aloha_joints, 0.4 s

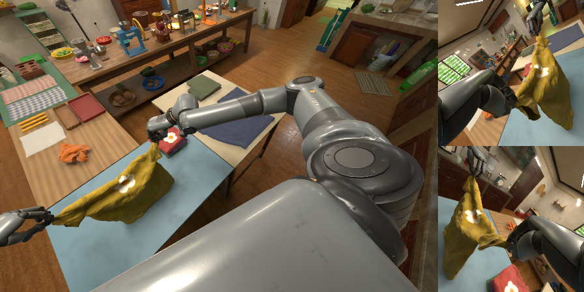R joints 59 53 -77 109 62 -24 11, 558 28 354, 12 24 -96, 41 88 26, 0, tips 16 50 119, 25 59 125, 6 53 123, -13 51 121. L joints -47 71 17 105 -49 33 104, 406 420 349, 22 -13 -97, -83 48 -26, 0, tips 16 -45 121, 24 -54 124, 6 -57 124, -13 -51 121. Torso joints 877. Base. Camera 113 -32 859, 49 -25 -83, -46 -89 0
[-0.817, 1.246, 0.289, 1.835, -0.859, 0.569, 1.818, 0.00, 0.016, -0.045, 0.121, 0.024, -0.054, 0.124, 0.006, -0.057, 0.124, -0.013, -0.051, 0.121, 1.038, 0.923, -1.347, 1.902, 1.082, -0.425, 0.184, 0.00, 0.016, 0.050, 0.119, 0.025, 0.059, 0.125, 0.006, 0.053, 0.123, -0.013, 0.051, 0.121, 0.877, 0.000, 0.000, 0.000]

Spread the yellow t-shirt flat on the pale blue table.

[-0.800, 1.241, 0.267, 1.824, -0.860, 0.566, 1.807, 0.00, 0.021, -0.068, 0.109, 0.023, -0.037, 0.116, 0.006, -0.048, 0.120, -0.013, -0.051, 0.121, 1.030, 0.915, -1.351, 1.890, 1.077, -0.418, 0.179, 0.00, 0.021, 0.069, 0.108, 0.023, 0.040, 0.116, 0.006, 0.047, 0.120, -0.013, 0.051, 0.121, 0.922, 0.000, 0.000, 0.000]
